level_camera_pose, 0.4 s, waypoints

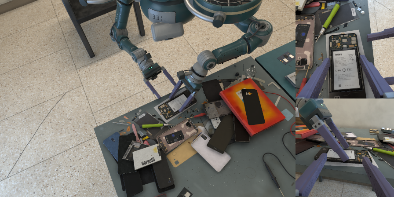R -21 876 547, 55 12 -83, -84 4 -55, 80. L 17 883 490, -52 80 -30, -50 0 87, 66. Camera 1665, -10 86 50, 99 12 0
R495719387555512417416504445080 L504721372448580470450500587066

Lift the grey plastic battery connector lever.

R498720381555512417416505445080 L505724373450582471450500586066
